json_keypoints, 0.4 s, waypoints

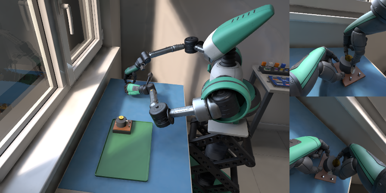R 620 -216 57, 1 -2 -100, 96 29 0, 17, tips 15 24 124, 15 68 125, 7 44 67, -10 41 59, -22 41 53. L 604 -181 26, 41 -60 -69, -91 -33 -25, 24, tips 16 -20 125, 15 -74 126, 6 -44 74, -10 -40 66, -21 -39 60. Base. Camera 194 963 835, 21 -79 -58, -96 -29 4
{"right": {"points": [619.6, -213.4, 176.7, 602.7, -221.4, 56.7, 637.7, -210.7, 56.7], "thumb": [15.2, 24.5, 123.7], "index": [15.2, 68.4, 125.0], "middle": [6.7, 43.8, 67.0], "ring": [-9.9, 41.3, 58.6], "little": [-22.1, 41.1, 53.3]}, "left": {"points": [555.1, -108.2, 108.1, 583.9, -188.0, 20.4, 623.7, -173.6, 31.3], "thumb": [16.5, -20.1, 124.9], "index": [15.3, -74.1, 125.5], "middle": [6.5, -43.6, 74.0], "ring": [-9.9, -40.2, 66.2], "little": [-21.0, -38.8, 59.6]}, "base": [0.0, 0.0, 0.000]}

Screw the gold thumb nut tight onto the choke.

{"right": {"points": [622.4, -216.6, 175.4, 612.7, -232.6, 55.4, 634.5, -202.9, 55.3], "thumb": [15.2, 24.5, 124.7], "index": [15.3, 68.7, 125.1], "middle": [6.7, 44.0, 69.3], "ring": [-9.9, 40.7, 60.5], "little": [-22.0, 40.8, 55.1]}, "left": {"points": [555.2, -109.5, 97.6, 577.5, -190.2, 6.8, 630.6, -171.1, 21.8], "thumb": [1.5, -5.1, 122.9], "middle": [6.5, -43.9, 73.7], "ring": [-10.0, -40.2, 65.3], "little": [-20.7, -38.7, 59.6]}}
